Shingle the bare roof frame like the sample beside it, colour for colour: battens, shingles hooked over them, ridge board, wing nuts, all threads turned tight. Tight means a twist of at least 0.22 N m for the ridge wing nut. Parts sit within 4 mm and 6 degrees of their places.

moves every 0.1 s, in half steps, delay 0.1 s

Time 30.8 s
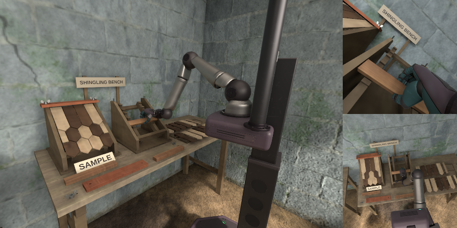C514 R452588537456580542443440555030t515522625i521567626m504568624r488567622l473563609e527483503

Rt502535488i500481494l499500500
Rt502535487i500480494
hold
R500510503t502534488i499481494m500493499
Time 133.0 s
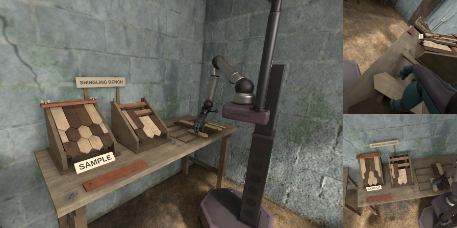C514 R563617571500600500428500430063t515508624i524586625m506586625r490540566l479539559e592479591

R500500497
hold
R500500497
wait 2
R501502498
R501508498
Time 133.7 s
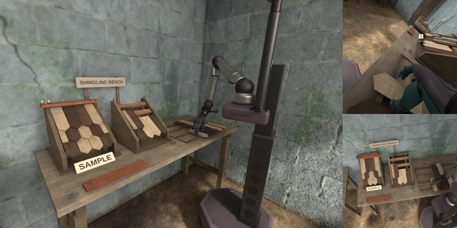C514 R562617570500600500428500430063t515508624i524586625m506586625r490540566l479539559e592479591

R500514500
R502518501
R502518501
R503514500t500505500i500494500m500495500
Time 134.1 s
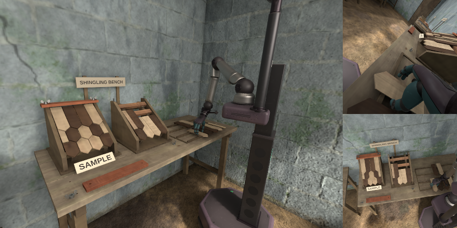C514 R562620571500600500428500430063t515508624i524586625m506586625r490540566l479539559e592482593

R501508498
Rt500505500i500494500m500495500
R500502500t500499500i500499500m500495500
Rt500501500m500499500
Rt500507499i499497500m500497499r500500499
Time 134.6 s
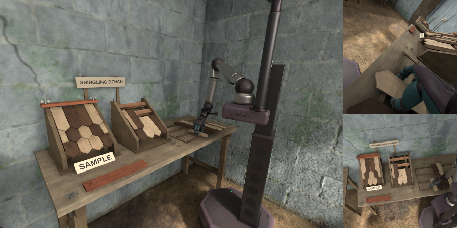C514 R562621570500600500428500430056t515510624i524581625m506581625r490540566l479539559e592483593

R501496498t501516499i499493500m500495499r500500497l500500497
R501486498t501519498i499491499m500493498
R498472496m500492498r500500497l501500497e506476489
R483454490t501518498i500489499m499490498r500500497l501501497
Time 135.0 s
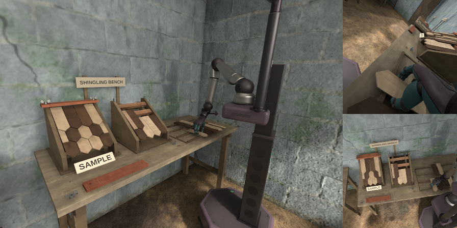C514 R562621571500600500428500430053t515512624i523581625m507581625r490540564l479539557e592482593

R466438479502500501500
R444428468503500502500i499490499r500500497l500500498
R425422459504500505500r500500497l500500498
R415422454507500508500
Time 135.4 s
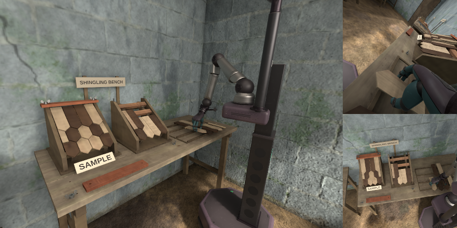C514 R555609567499600501428500430053t515512624i524580625m506580625r490540560l479540554e589470584

R410422453508500509500
R410426453510500510500m500492498r500501498l500501498e493448442
R409428452510500510500
R407432451510500513500
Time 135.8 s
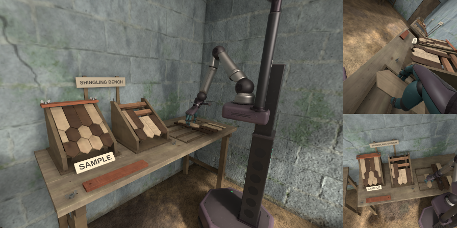C514 R538596559494600507428500430053t515512624i523580625m506580625r491541558l479540552e587460573

R404434451510500513500r499501499l500501499
R403436453510500513500
R402438454512500511500
R400440453512500511500t500519497r500502499
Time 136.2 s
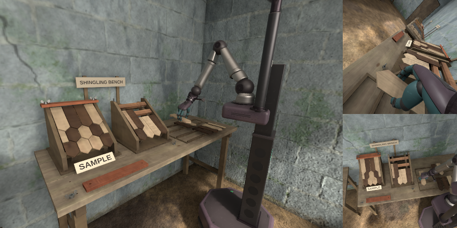C514 R520584550487598513428500430053t515512624i523580625m506580625r490542556l478542551e584454562

R399442452512500511500
R397446454509500512500
R395450457510500513500
R392454457510500513500e462502454
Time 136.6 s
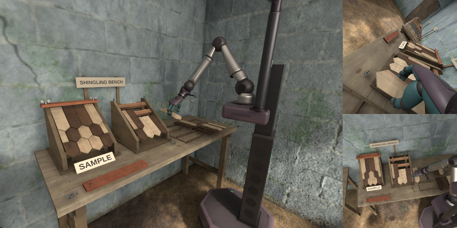C514 R501574542481596520428500430053t514512624i523580625m506580625r490543556l478542551e578452552

R389458458512500511500e457506448
R388464459512500511500e449514442
R386474462510500510500
R385490470509500512500
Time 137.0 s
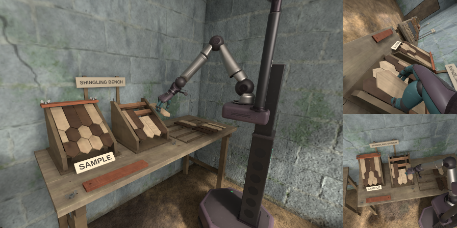C514 R480567535475593526428500430053t514512624i523580625m506580625r490543556l478542551e569454541

R390506478508500509500
R404528491505500506500
R424544501504500505500
R451548509
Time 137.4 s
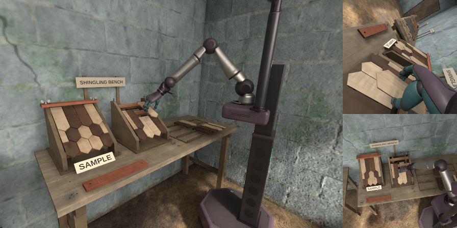C514 R460570531471591530428500430053t514512624i523580625m506580625r490543556l478542551e557463534

R474540511
R491522508
hold
hold
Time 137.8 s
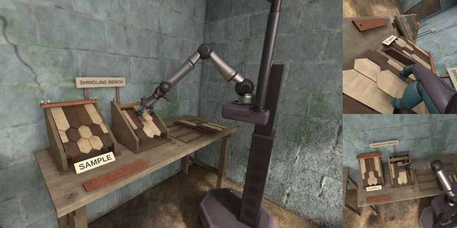C514 R455576533470590531428500430053t514512624i523580625m506580625r490543556l478542551e553468536

hold
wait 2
R503498502
R505496504
hold
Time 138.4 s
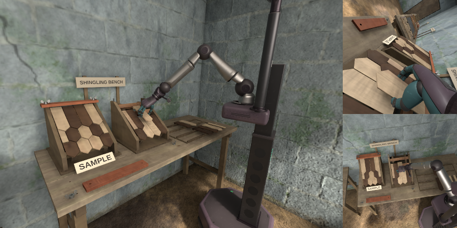C514 R455576533470590531428500430053t514512624i523580625m506580625r490543556l478542551e553468537

hold
hold
R502504501t502518498m500491499
R500510503
R498516506
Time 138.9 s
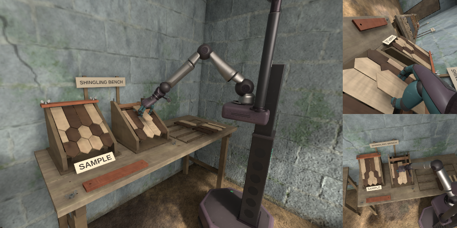C514 R455576533470590531428500430053t514512624i523580625m506580625r490543556l478542551e553468537

R494518508498500499500
R494518508
R498518506e488518506
R502512501e492512507
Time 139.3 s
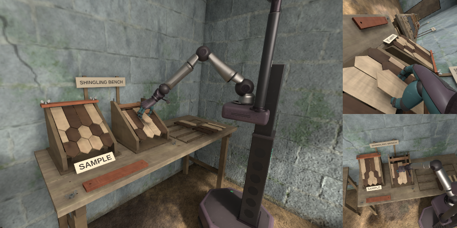C514 R454580534471591530428500430053t515512624i523580625m506580626r490543556l478542551e551471538

R506508499500500500500t501514499i500493500m500494499e495508506
Rt500505500i500498500m500498500e498504503
R506502499t500499500i500501500m500501500
Rt500497500i500503500m500503500
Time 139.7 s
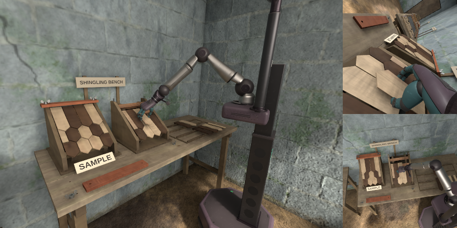C514 R454582535471591530428500430054t515512625i524580626m506580626r490543556l478542551e550472539

Rt500495500i500505500m500505500
R504498498
Rt500498500m500503500r500499502l500499501
Rr500498506l500498505
